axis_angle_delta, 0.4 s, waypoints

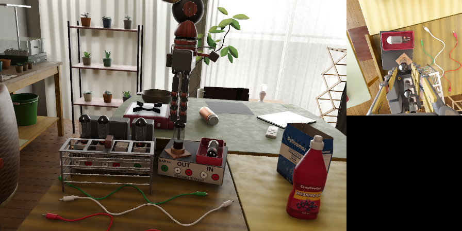R 615 279 194, 0 1 -100, 14 -99 -1, 45. Base. Camera 863 -489 445, -31 90 -31, 94 35 6

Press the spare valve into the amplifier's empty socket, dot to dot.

position: 0.0 0.1 -3.8; rotation: -0.37 0.39 0.84 0.3; gripper: 0.5
base: 0.0 0.0 0.0
